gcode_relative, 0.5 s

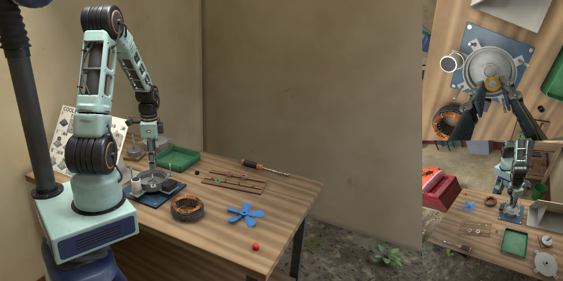R 321 269 126, 1 0 -100, 52 86 0, 30. Base. Camera -184 -870 742, 52 76 -39, 82 -57 0

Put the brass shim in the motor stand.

G91 G1 X-8.1 Y0.3 Z-45.5 A0.1 B0.0 C0.3 S26.7
